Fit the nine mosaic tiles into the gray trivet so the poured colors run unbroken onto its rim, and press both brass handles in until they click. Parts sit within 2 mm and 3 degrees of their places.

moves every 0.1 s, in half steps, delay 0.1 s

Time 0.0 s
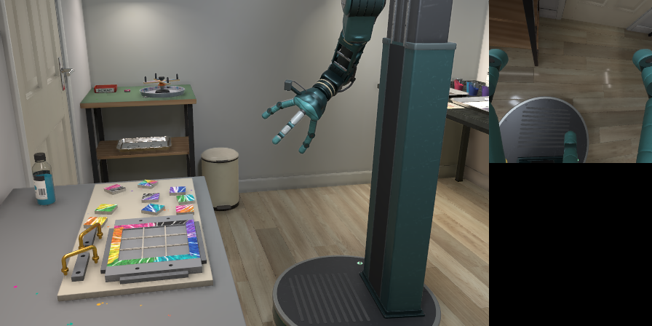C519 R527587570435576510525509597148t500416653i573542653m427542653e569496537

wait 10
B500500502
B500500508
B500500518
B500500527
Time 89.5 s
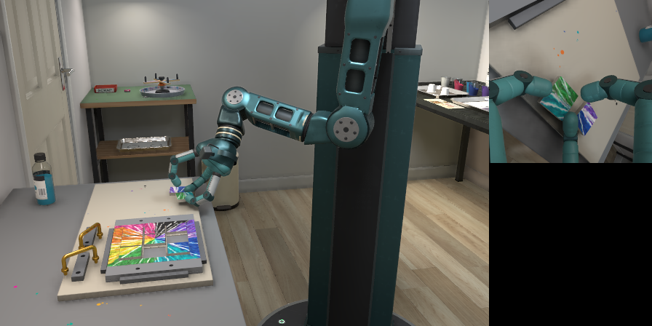C519 R463600495429569490453463580037t500469637i518511634m475514637e558562492

R492480401508500501500
R491484391506500498500t500503498m504498498
R491486389504500498500
R491488389500502500500i499500499m505497497
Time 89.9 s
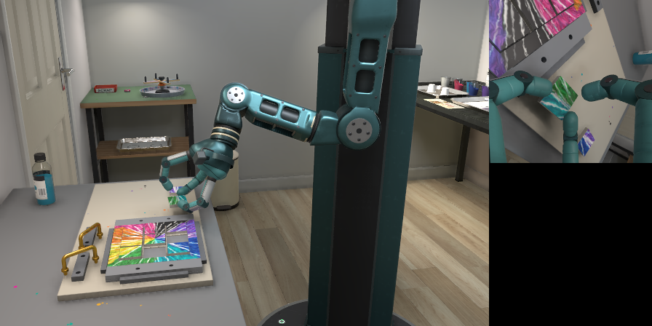C519 R461596474429570495453458578038t500469637i519511635m475514637e558562491

R491490389498504500500t500504498
R491494387496506500500i499499499m506496497
R491494389496508498500
R493498395494510498500
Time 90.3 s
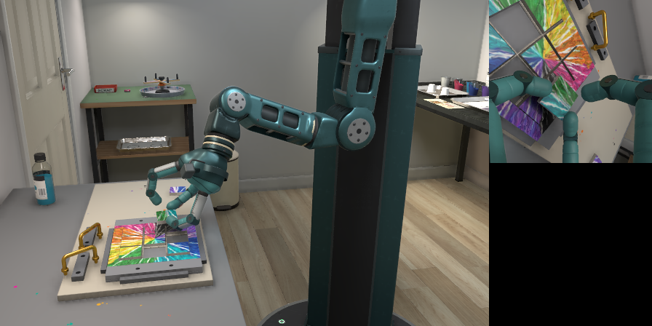C519 R459594450429570497456459580038t500469637i519511634m475514637e552561487

R494502405494510496500
R496512431497506494500
R495516457500504494500
R497512484500502496500
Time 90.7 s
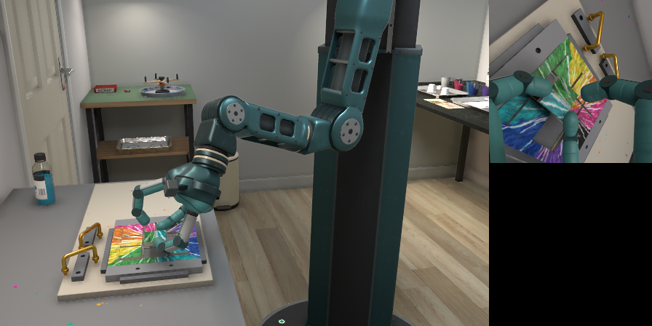C519 R458596432431573500460462584037t500469637i519511634m475514637e545559481

R500504496
hold
hold
R502506500500498506500
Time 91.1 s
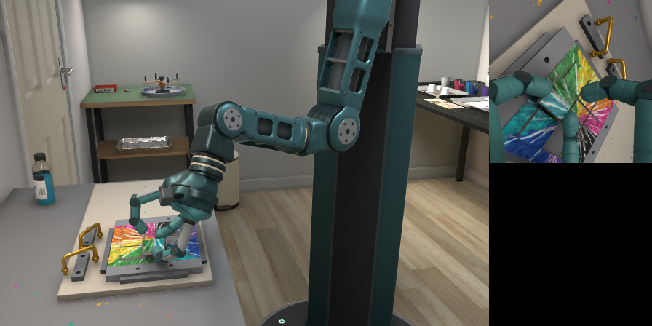C519 R458597431432573501461463584037t500469637i518511634m475514637e545559480

R504512500499496512500
R504514500499496510500
R502510500
R500508500
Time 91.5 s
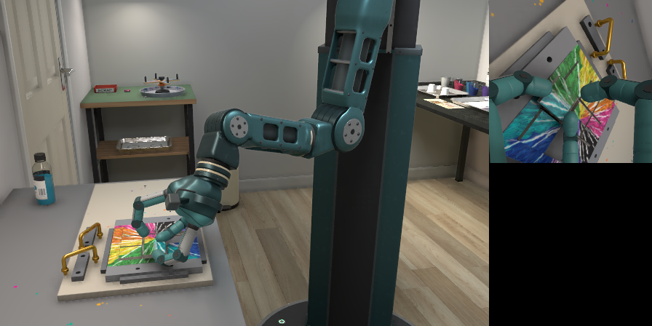C519 R458599431428569499461461583037t500469637i518511634m475514637e548560482

hold
hold
R500500500
hold
hold
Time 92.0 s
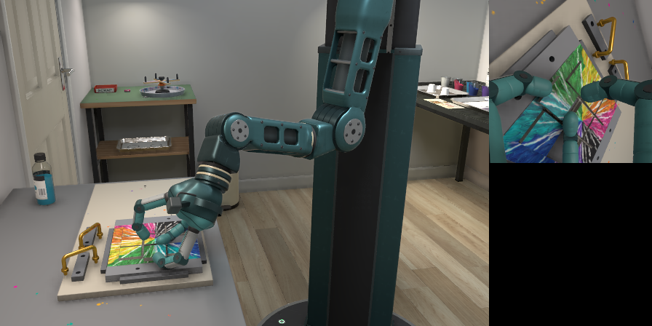C519 R458600431428569499461461583037t500469637i518511634m475514637e548560482

R500502500t500502499m503498498
Rt500499500m501500500
R500500500i501501500m499500500
R500498500t500498503i502501500m498501500
R498494498506500500500t500497504i503502500m497502500
R498492498512500503500t500497505m497502500
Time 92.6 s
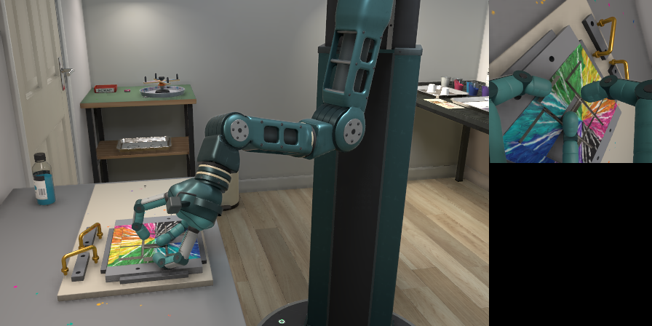C519 R458600431428569499461461583040t500468638i520511634m474515637e547560482

R500494500514500503500t500499501i503502500m497502501
R500498504514500503500i507504503
R499500510
R499502516t500500499m499500501
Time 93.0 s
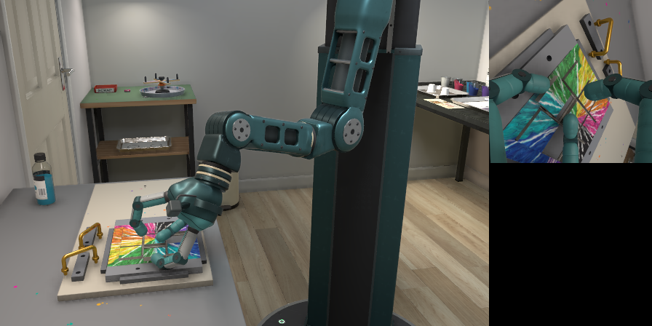C519 R458598431427568505462452579047t500466641i524514636m471517638e546560480

R497502518t500500499
R497502516t500500498
R497502512
R499500508t500500498
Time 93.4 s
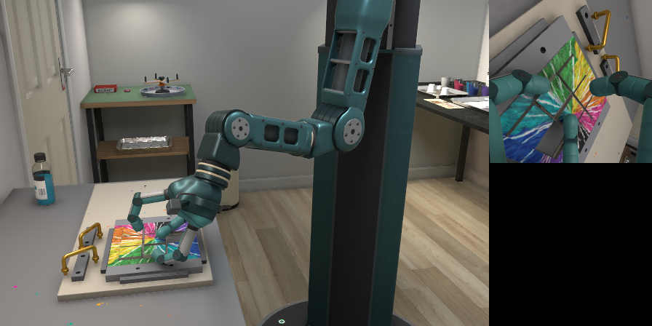C519 R457598434427568506462452579050t500467639i528516637m471517638e547560482

R500500504t500500498
Rt500499500
Rt500499502
Rt500499503
R500498500
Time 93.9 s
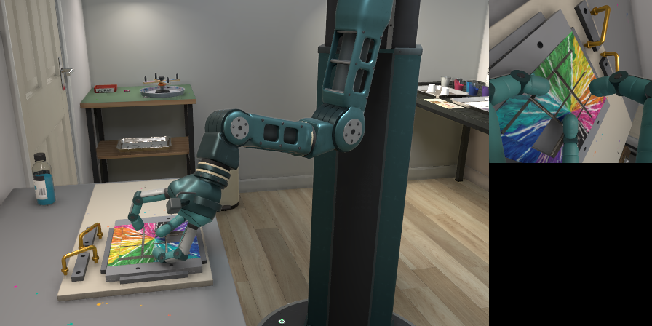C519 R457598435427568506462452579050t500466639i528516637m471517638e547560482

R500490498500500502500
R500482502498498506500
R500480520t500501499i501501501
R498482546500496502500t500501498
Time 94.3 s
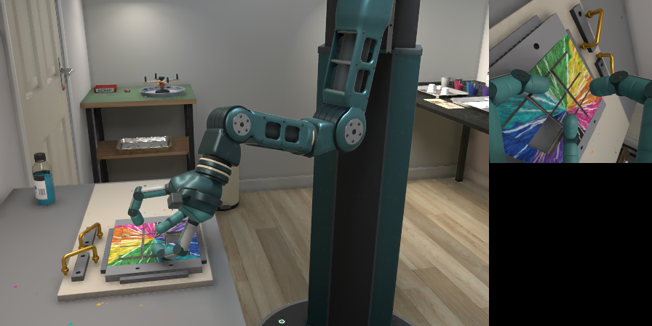C519 R457595437425566504462452579050t500466640i528516637m471517638e549560483

R498488576504494500500
R496492596506492498500
R497496606504492498500
R497498608504494498500
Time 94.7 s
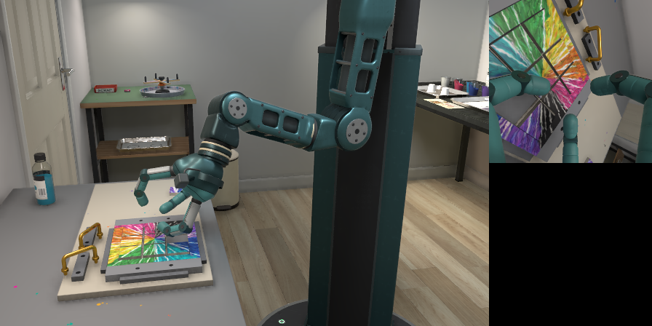C519 R457593456425566501457450576050t500467638i529516638m471517638e554561488

R497502608502496496500
R495502608500496496500
R495504608498496498500
R495504606498496498500
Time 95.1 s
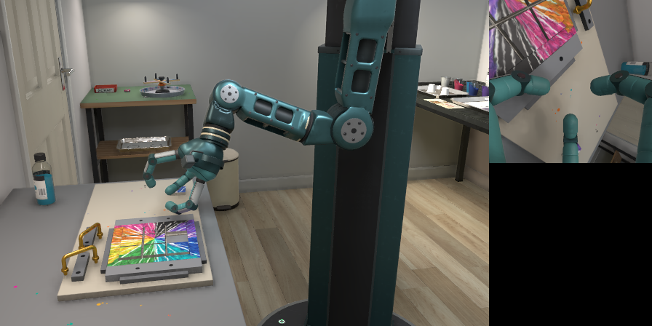C519 R456594479426568498453451574050t500467638i529516638m471517638e555561491

R497506608494496498500
R497508608492496497500
R496510602490496497500
R495512590488496497500
